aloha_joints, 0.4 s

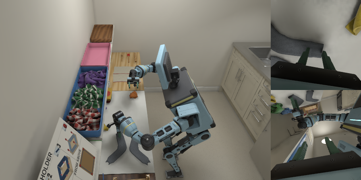R joints 90 70 -55 116 165 -48 101, 450 -164 271, 1 100 1, -100 1 0, 60. L joints 105 29 -71 85 73 -98 60, 579 163 28, 0 0 -100, 13 -99 -1, 42. Torso joints 316. Base. Camera 518 1239 1348, -5 -78 -62, -100 5 2
[1.825, 0.502, -1.241, 1.488, 1.275, -1.718, 1.049, 0.38, 1.568, 1.219, -0.951, 2.030, 2.879, -0.832, 1.763, 0.55, 0.316, 0.000, 0.000, 0.000]

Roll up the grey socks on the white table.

[1.808, 0.500, -1.246, 1.482, 1.260, -1.701, 1.044, 0.38, 1.569, 1.219, -0.952, 2.030, 2.879, -0.832, 1.763, 0.54, 0.316, 0.000, 0.000, 0.000]
